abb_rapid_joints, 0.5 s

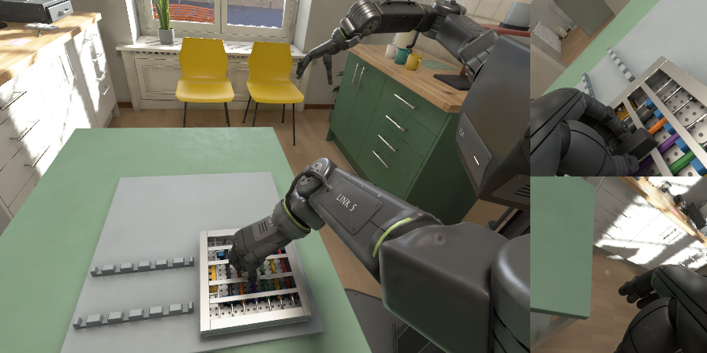R joints 128 75 -123 124 71 -64 53, 484 -300 213, 0 0 -100, 100 0 0, 81, tips 13 -10 103, 18 89 104, 3 90 105, -11 90 102, -24 88 86. L joints 101 63 -126 127 38 -75 108, 462 289 57, 1 3 -100, -87 -50 -2, 8, tips 14 -28 104, 21 -49 105, 6 -49 105, -9 -36 47, -19 -35 42. Torso joints 763. Base. Camera 383 572 481, 19 -77 -61, -94 -31 9
T_ROB_R: MoveAbsJ [128.4,75.3,-123.2,123.8,71.1,-63.8,52.9], vmax, fine, tool0;
T_ROB_R: g_MoveTo 80.6;
T_ROB_R: Set_thumb [12.6,-10.4,103.3];
T_ROB_R: Set_index [17.7,89.0,104.3];
T_ROB_R: Set_middle [3.3,89.6,105.3];
T_ROB_R: Set_ring [-10.5,89.9,102.2];
T_ROB_R: Set_little [-23.7,87.8,85.8];
T_ROB_L: MoveAbsJ [101.3,63.0,-126.5,127.1,38.0,-75.3,108.3], vmax, fine, tool0;
T_ROB_L: g_MoveTo 8.1;
T_ROB_L: Set_thumb [13.6,-28.1,104.2];
T_ROB_L: Set_index [21.2,-48.6,105.1];
T_ROB_L: Set_middle [6.5,-48.9,105.2];
T_ROB_L: Set_ring [-8.6,-35.9,47.3];
T_ROB_L: Set_little [-18.7,-35.1,42.5];
Set_torso [763.3];
Set_base [0.0,0.0,0.0];

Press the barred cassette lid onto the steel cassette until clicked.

T_ROB_R: MoveAbsJ [128.3,75.2,-123.2,123.8,71.1,-63.7,52.9], vmax, fine, tool0;
T_ROB_R: Set_thumb [12.5,-10.3,103.3];
T_ROB_L: MoveAbsJ [104.7,63.5,-127.1,128.4,40.5,-76.0,107.2], vmax, fine, tool0;
T_ROB_L: g_MoveTo 14.0;
T_ROB_L: Set_thumb [13.5,-24.5,103.6];
T_ROB_L: Set_index [21.2,-52.0,104.9];
T_ROB_L: Set_middle [6.4,-52.5,104.8];
T_ROB_L: Set_ring [-8.7,-36.0,47.2];
T_ROB_L: Set_little [-18.5,-35.1,42.4];
Set_base [0.0,-0.1,0.0];
